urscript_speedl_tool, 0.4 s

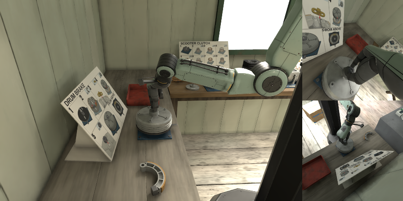R 12 441 805, 1 100 0, -23 0 97, 10, tips 20 36 149, 21 76 150, 8 53 88, -14 49 78. Camera 575, 0 45 89, 100 0 0

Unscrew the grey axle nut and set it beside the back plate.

speedl(in_tool([0.001, 0.000, -0.001, -0.01, 0.01, -1.24]), a=5)
rq_move(255)
set_thumb([0.002, 0.018, -0.006])
set_index([0.003, -0.017, -0.007])
set_middle([0.000, 0.001, -0.012])
set_ring([0.000, 0.000, -0.009])
